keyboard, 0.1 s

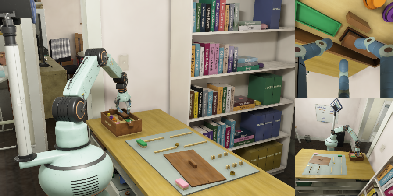R -150 659 1973, 11 97 21, -49 -13 86, 45, tips 0 -31 146, 26 15 146, -26 15 146. Base. Camera 1586, 0 28 96, 100 1 0

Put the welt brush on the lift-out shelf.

> d7 r2 s21 k1 x6 index -1 0 0
